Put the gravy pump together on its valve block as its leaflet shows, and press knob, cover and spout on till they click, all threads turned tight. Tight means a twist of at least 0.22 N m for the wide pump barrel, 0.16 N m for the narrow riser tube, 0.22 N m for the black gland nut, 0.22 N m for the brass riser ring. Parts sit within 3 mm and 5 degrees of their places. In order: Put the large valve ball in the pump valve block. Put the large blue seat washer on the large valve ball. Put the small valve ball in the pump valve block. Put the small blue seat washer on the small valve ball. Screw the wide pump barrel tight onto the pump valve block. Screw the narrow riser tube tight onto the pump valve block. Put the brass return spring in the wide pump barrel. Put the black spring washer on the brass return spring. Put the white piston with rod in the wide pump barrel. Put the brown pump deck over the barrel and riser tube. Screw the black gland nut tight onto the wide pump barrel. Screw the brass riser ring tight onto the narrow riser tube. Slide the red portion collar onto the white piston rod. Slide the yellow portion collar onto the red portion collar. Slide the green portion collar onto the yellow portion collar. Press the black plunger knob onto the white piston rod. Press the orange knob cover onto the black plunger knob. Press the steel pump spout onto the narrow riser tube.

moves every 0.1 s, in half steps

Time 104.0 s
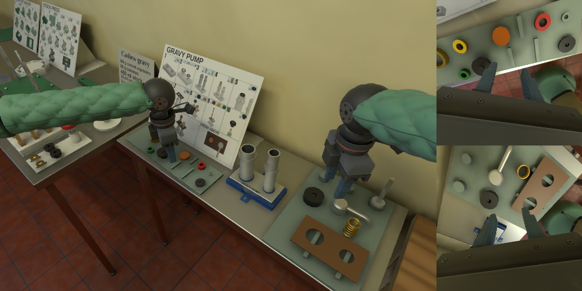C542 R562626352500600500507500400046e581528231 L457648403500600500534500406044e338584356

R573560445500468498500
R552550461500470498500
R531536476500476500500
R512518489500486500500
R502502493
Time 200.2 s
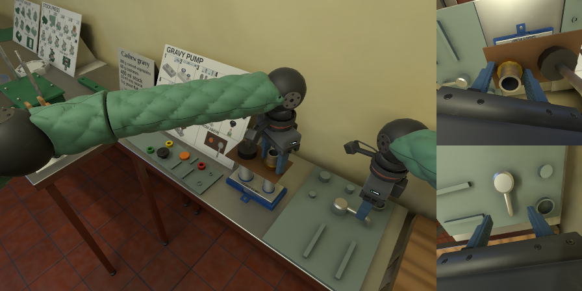C542 R585645351500600500564500577065e588548230 L530629374500600500455500589053e407574338

L498496499500488500500
L496496499500470500500
L496496499500436500500e523506484
L497496497500408500500
L497496497500394500500e527506485
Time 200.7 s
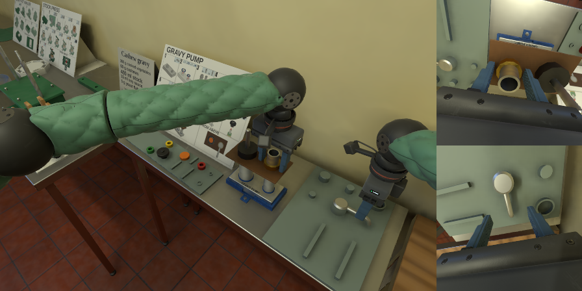C542 R585645351500600500564500577065e588549229 L529629374500600500420500560053e407574338

L498494499500392500500
L498496499502390500500
L497498497500392500500e527512485
L497496497500394500500
Re495500520 L498496499500392500500e525506486
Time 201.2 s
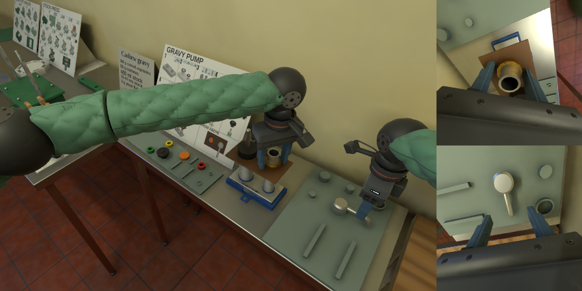C542 R585645351500600500564500577065e588548230 L530628374500600500408500461053e407574338

L498498499500392500500
L498494499500394500500e525506484
L497496497500392500500
L495496497500390500500
L497496497500392500500e523506484
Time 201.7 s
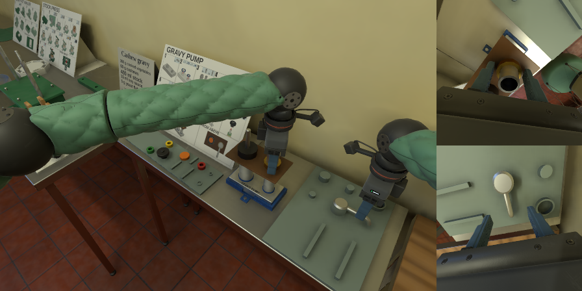C542 R585645351500600500564500577065e587549229 L530629374500600500487500401053e407574338

L498496499500392500500
L498496499500390500500
L497498497500392500500e521512485
L496496499500392500500
L496496499500392500500e525510486
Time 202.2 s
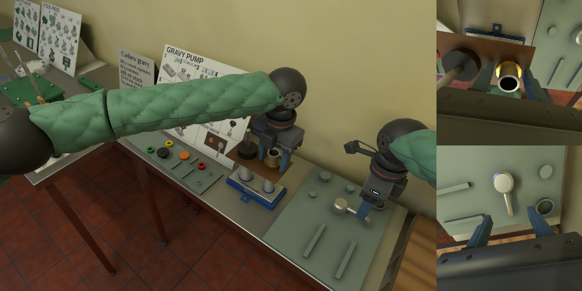C542 R585645351500600500564500577065e587548229 L530628374500600500578500438053e407573338

L497498497500390500500
L497496497502392500500e525504486
L497498497500392500500
L498494499500392498500
L498496499500394498500e521506487
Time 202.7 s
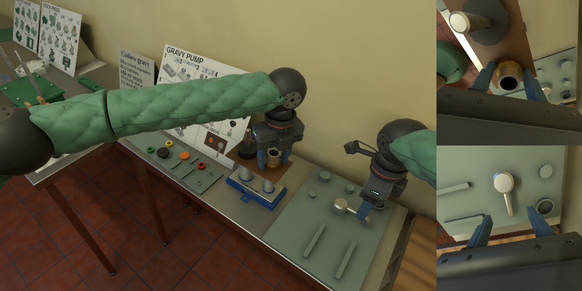C542 R585645351500600500564500577065e587548229 L530629374500600500593500537053e407574338

L496496499500396500500
L497494497500426500500
L499496496500456500500
L498498499502480500500
hold
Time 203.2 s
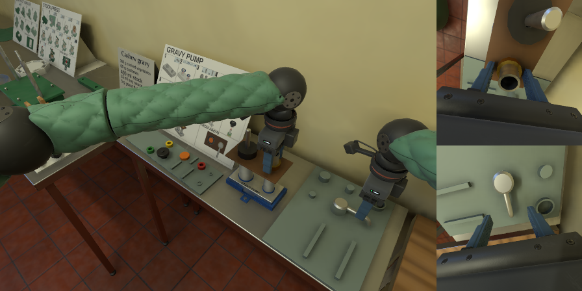C542 R585645351500600500564500577065e587549229 L530629374500600500556500583053e407573337

L495496497500500500500
hold
L498496499500500500460
L498498499500500500460
L497498497500500500460
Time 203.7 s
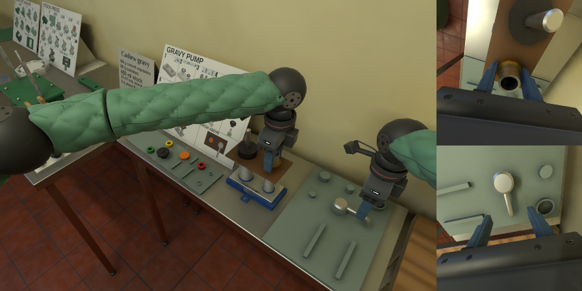C542 R585645351500600500564500577065e587549229 L530629374500600500555500583042e407573337

L497496497500500500460
L497496497500502500490
L497496497500512500490
L497496497500530500490
L498496499500564500500
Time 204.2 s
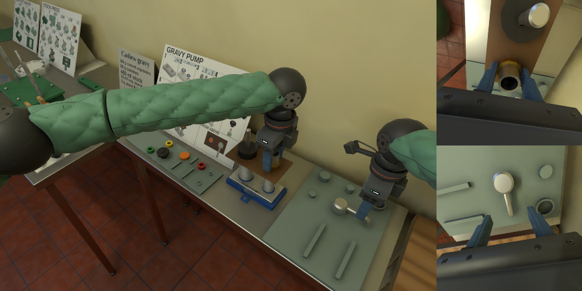C542 R585645351500600500564500577065e587549229 L530629374500600500569500572042e407573338

L498496499500592500500e525508484
L498496499500604500500
L498496499500610500500
L498496499500608500500e521512485
L498496499500608500500
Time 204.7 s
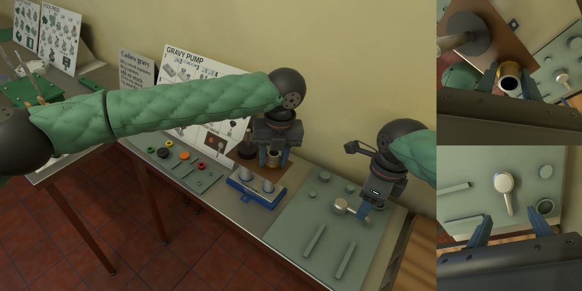C542 R585645351500600500564500577065e587549229 L529629374500600500598500479042e407574338

L498496499500610500500e523510484
L498496499500608500500
L498496499500610500500e527512485
L498496499500610500500
Re495498520 L498496499500610500500e527508485
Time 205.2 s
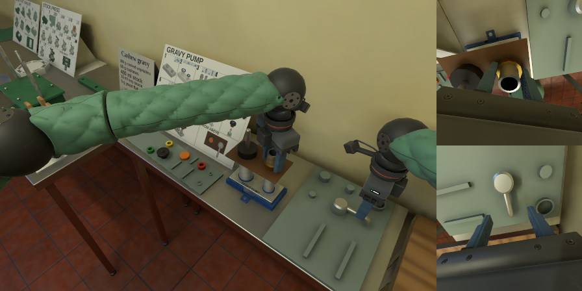C542 R585645351500600500564500577065e587548229 L529629374500600500531500405042e407574338

L499496496500608500500
L499496496500608500500e525506484
L499496496500610500500
L499496496500610500500
L497494497500608500500e525512486
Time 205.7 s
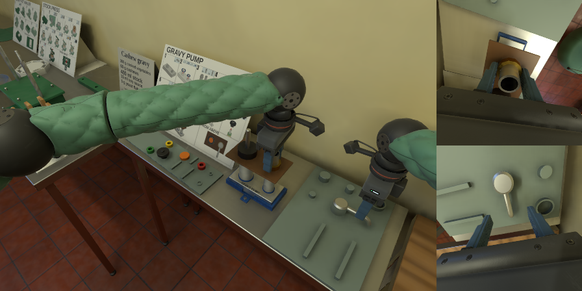C542 R585645351500600500563500577065e587549229 L529629374500600500434500425042e407574338

L497494497500608500500
L497494497500610500500e527510485
L499494496500608500500
Re495500522 L497494497500608500500e527506483
L497494497500608500500
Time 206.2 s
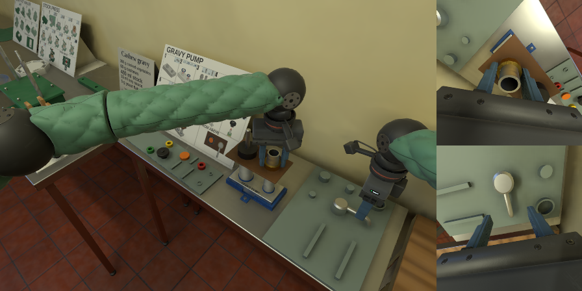C542 R585645351500600500564500577065e587548229 L529629374500600500400500509042e407574338

L497494497500608500500
Re495504522 L497494497500608500500e525508486
L497494497500602500500
L497494497500576500500
L497494497500544500500
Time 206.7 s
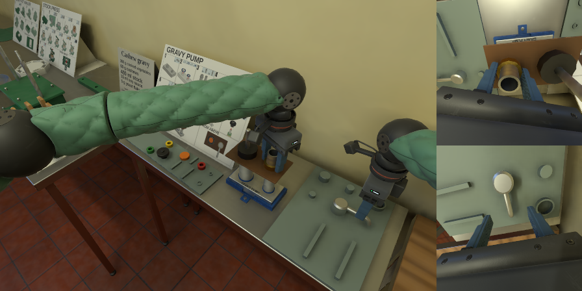C542 R585645351500600500564500577065e587548229 L530629374500600500451500587042e407575338

L497494497500520500500
hold
hold
L497494497500500500511
hold
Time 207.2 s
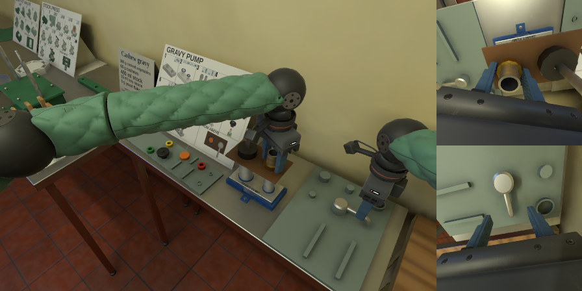C542 R585645351500600500564500577065e587548229 L530629374500600500456500590045e407575338

hold
hold
L498498499500498500500
L498498499500486500500
L496496499500470500500e525504486
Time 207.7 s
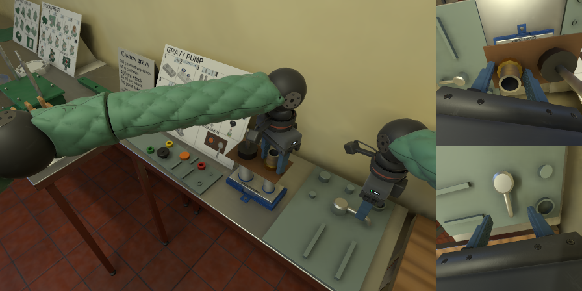C542 R585645351500600500564500577065e587548229 L530629374500600500449500586053e407575337

Re498508517 L496496499500438500500
L497496497502406500500
Re496510519 L497498497500392500500e525508486
L498494499500392500500
L498494499500394500500
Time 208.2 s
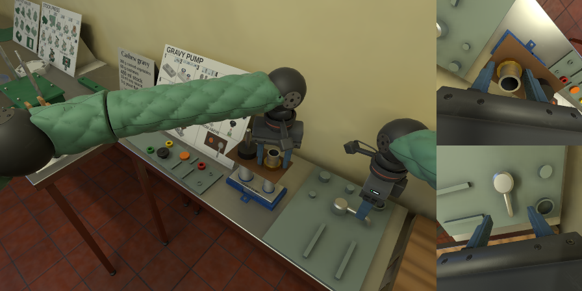C542 R585645351500600500563500577065e588549229 L530629374500600500401500513053e407574338

L497496497500392500500e523506484
L495498497500390500500
L498496499500392500500
L498498499500392500500e525508484
L497496497500392500500
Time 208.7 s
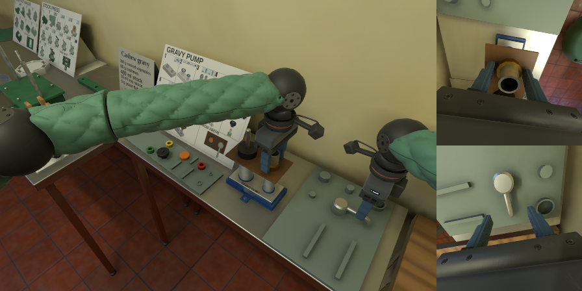C542 R585645351500600500564500577065e588550229 L530629374500600500439500421053e407574338

L498494499500390500500
L497496497500392500500e527514485
L497498497500392500500
Re495500522 L496496499500390500500e523506486
L496498499500390500500
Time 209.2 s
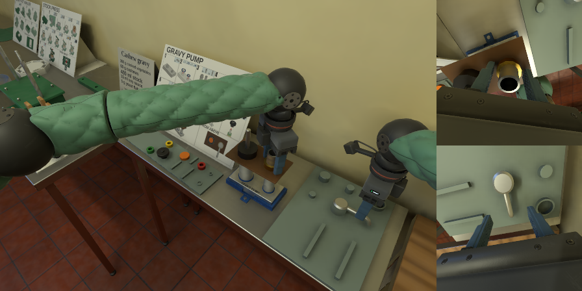C542 R585645351500600500564500577065e588549229 L529629374500600500538500407053e407574338

L498494499500392500500e523506484
L497496497500392500500
L497496497500390500500
L497498497500390500500e523508484
L498496499500390500500
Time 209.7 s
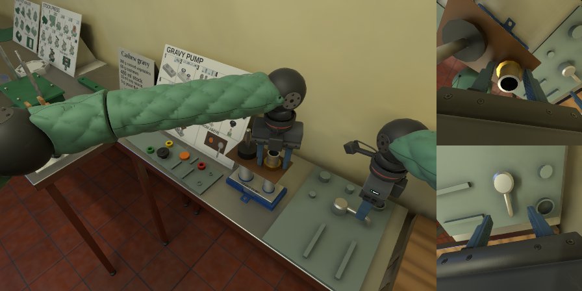C542 R585645351500600500564500577065e587550229 L529629374500600500597500476053e407574337

L498494499502392500500
L497496497500390500500e525510486
L497498497500390498500
L498498499500396498500e521508487
L496498499500424500500
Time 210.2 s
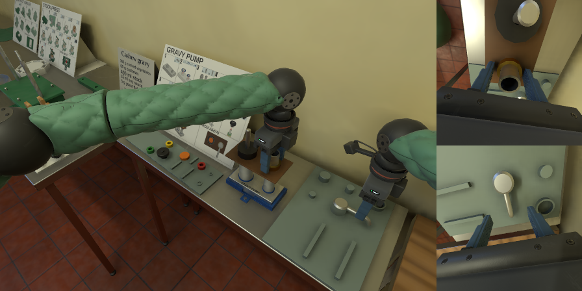C542 R585645351500600500564500577065e587549229 L529629374500600500566500575053e407574338

L498494499500456500500
L497496497500480500500
hold
hold
hold
L497496497502500500460
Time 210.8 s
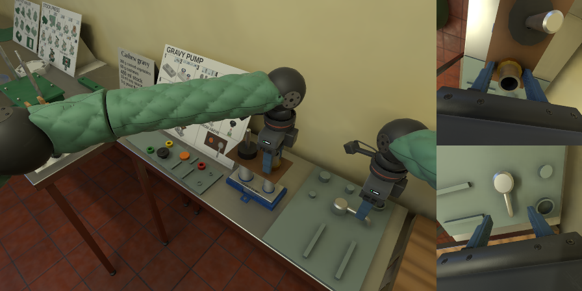C542 R585645351500600500564500577065e588549229 L529629374500600500555500584053e407573338

L497496497500500500460
L498496499500502500460
L498498499500502500460
L498498499500500500490
L498498499500500500490
L498498499500518500490
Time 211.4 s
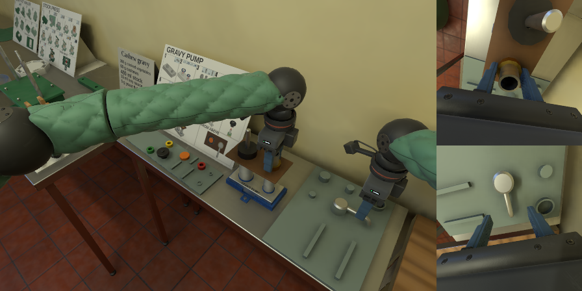C542 R585645351500600500564500577065e587549229 L529629374500600500555500583042e407573337

L497498497500548500500
L498498499500578500500e523508484
L498498499500598500500
L498498499500606500500
L498498499500608500500e523508484
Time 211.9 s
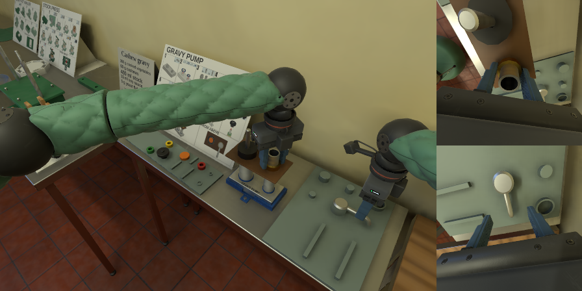C542 R585645351500600500564500577065e587549229 L529629374500600500597500523042e407574338

L498498499500608500500
L498498499500610500500
L498496499500610500500e521510485
L498496499500608500500
L498496499500608500500e527512485
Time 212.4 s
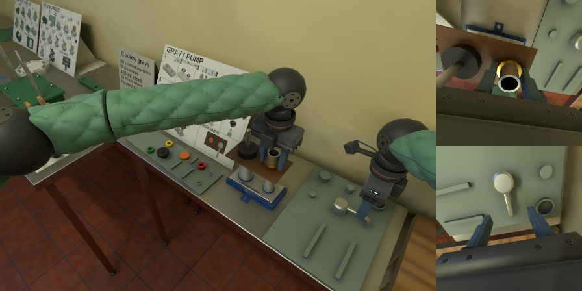C542 R585645351500600500564500577065e587550229 L529629374500600500569500428042e407574338

L498496499500608500500
L498496499500610500500e523510484
L500496498500608500500
L499496496500608500500e525506484
L499496496500608500500
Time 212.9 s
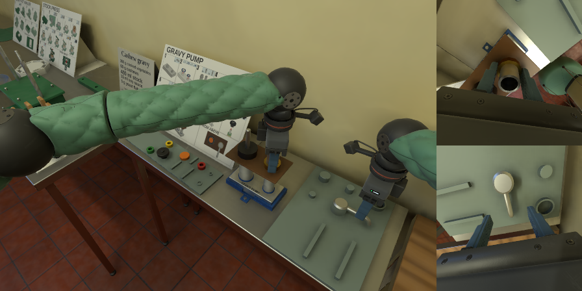C542 R585645351500600500563500577065e587549229 L529629374500600500473500404042e407574337

L497496497500602500500
L497496497500590500500e523512486
L497496497500564500500
L497496497500532500500
hold
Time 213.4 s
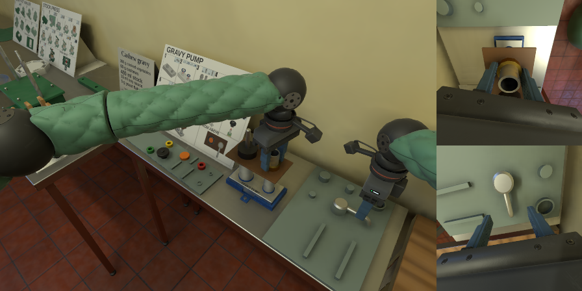C542 R585645351500600500564500577065e588549229 L530629374500600500419500441043e407574338

hold
L498496499500504500511
hold
hold
hold
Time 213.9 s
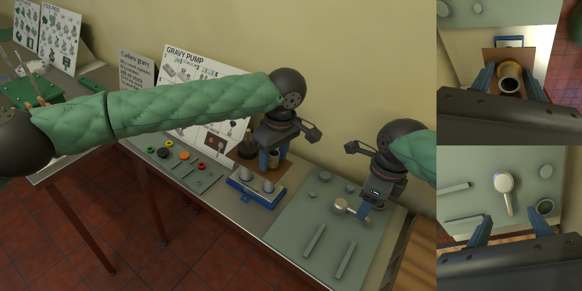C542 R585645351500600500564500577065e588549229 L530629374500600500418500443053e407574337

hold
hold
L495474497
L494448499
L484420504e514464488
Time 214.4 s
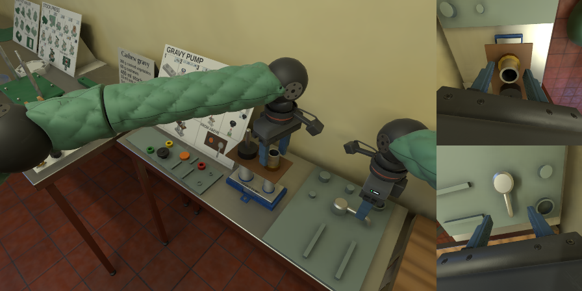C542 R585645351500600500563500577065e588549229 L529622374500600500418500443053e407572338

L468402512500494498500e500456498
L439408529500472498500e474464512
L415432541500450500500e452476522
L398466554500438500500e437492530
L392492555498434500500e427508530
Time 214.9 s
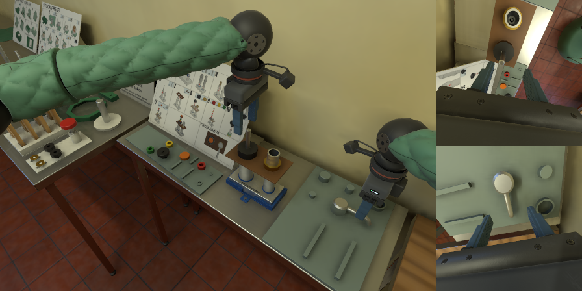C542 R585645351500600500563500577065e587549229 L512604383500600501440501420053e390561345

L392516555498428500500e427518528
L397532552500424500500
L410554544500438500500
L426578536498456500500
L443600528498476500500e474564510
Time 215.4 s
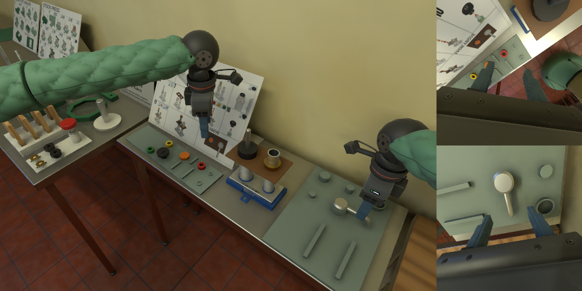C542 R585645351500600500564500577065e588549229 L485620398500600500498500400053e367569353

L459610518500492500500e485560506
L474614510
L483610506
L492580500
L496552499
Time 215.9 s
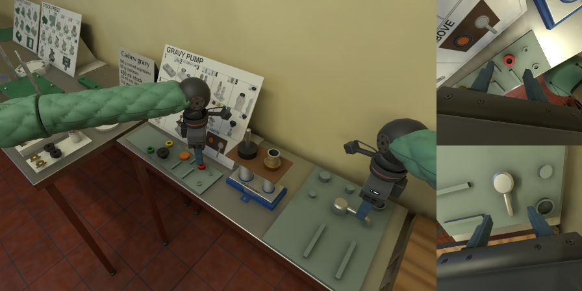C542 R585645351500600500563500577065e588550229 L480648401500600500500500400053e361584354

L498524499
hold
hold
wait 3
L500498498
hold
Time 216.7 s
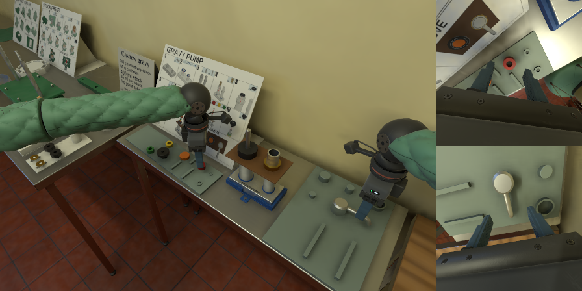C542 R585645351500600500564500577065e588549229 L480651401500600500500500400053e361586354

hold
hold
L498496499500500500484
hold
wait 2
L497504497
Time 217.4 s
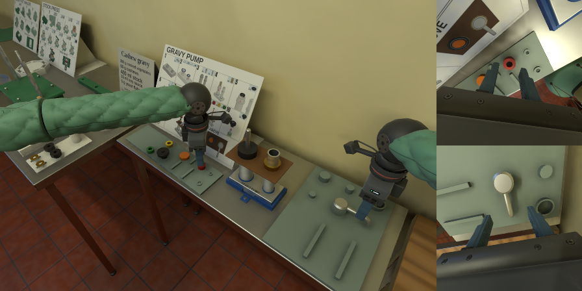C542 R585645351500600500564500577065e588549229 L480651401500600500500500400037e362586354

L497520497e521516495
L496532499e526520496
L498532499
L498522499
L498508499
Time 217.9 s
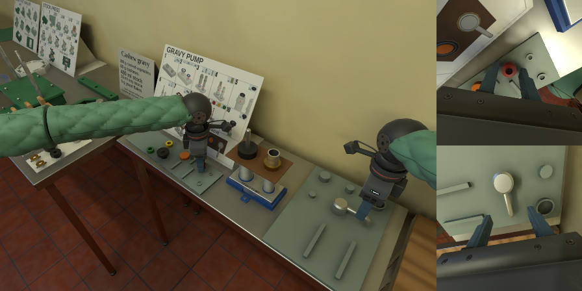C542 R585645351500600500564500577065e588550229 L480658401500600500500500400037e362589354

hold
hold
hold
L498496499500500500485
hold
hold
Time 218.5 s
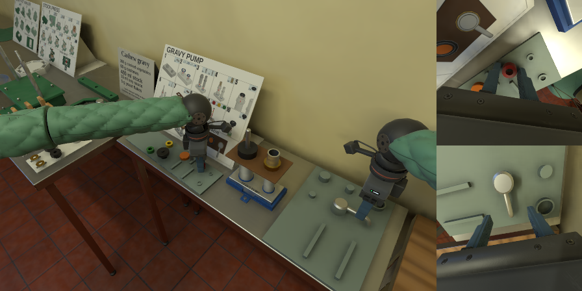C542 R585645351500600500564500577065e588550229 L480659401500600500500500400025e362590354

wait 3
L498496499500500500496
hold
hold
L500476498
L500452498
L501422496
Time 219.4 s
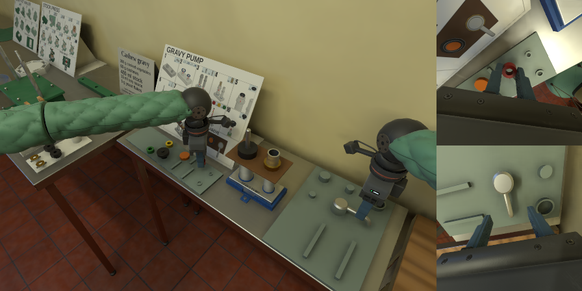C542 R585645351500600500564500577065e588550229 L480652401500600500500500400025e362587354

L502396493e522452499
L510386491e530444497
L518384489e539452493
L532386486e552452487
L541392482500494500500
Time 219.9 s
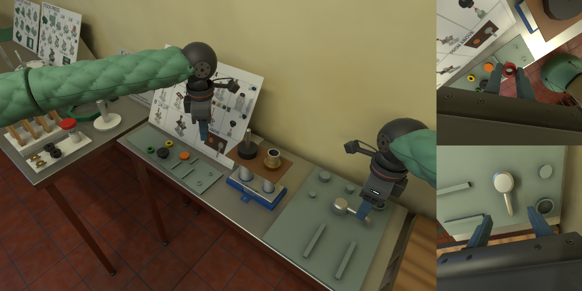C542 R585645351500600500564500577065e588549229 L486622398500600500501500400025e366571353

L546412477500466500500
L550428476500432500500
L554450475500412500500e576480475
L557462474502404500500e580480472
L569470469502402500500e595488467
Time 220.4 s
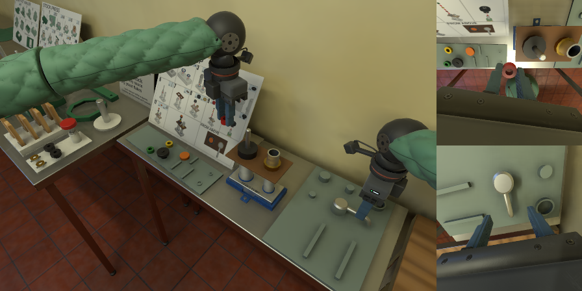C542 R585645351500600500564500577065e588549229 L502607392500600500566500425025e380562348

L576474465500406500500e601494459
L565482470500428500500e587498460
L542488479501452498500
L518490489501474498500
hold
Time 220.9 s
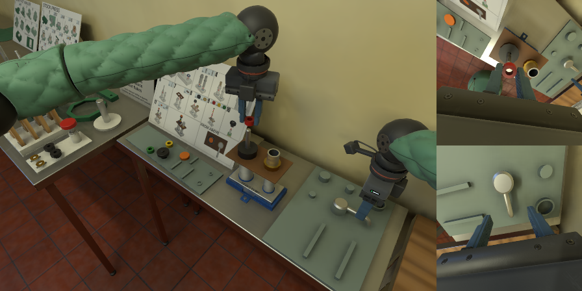C542 R585645351500600500563500577065e587549229 L515603387500600500594500466025e394559342

hold
hold
L499506496
L497514495
L495518497
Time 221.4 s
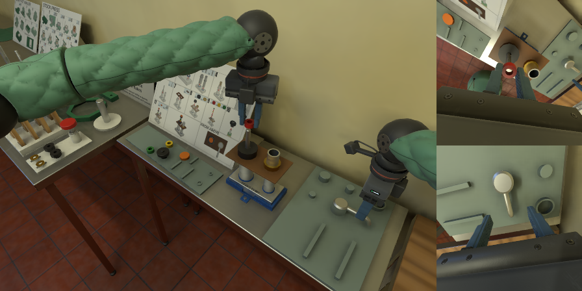C542 R585645351500600500564500577065e588549229 L515606386500600500594500466025e394560343

L496518499
L497518497
L497514497
L497506497500500500500
hold
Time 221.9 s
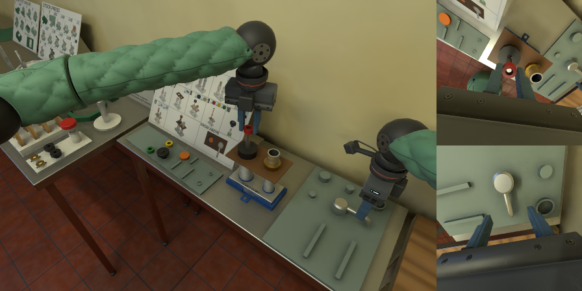C542 R585645351500600500564500577065e588549229 L514610386500600500594500466025e394563343

hold
hold
L498512499
L498530499
L498546499e525530492
L498550499
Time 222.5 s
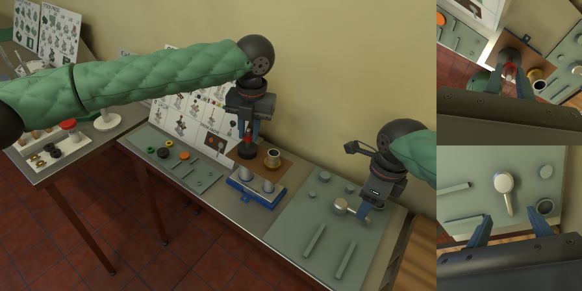C542 R585645351500600500564500577065e588549229 L514618386500600500594500466025e394566344

L497542497
L497528497
L497512497
L497502497
hold
hold
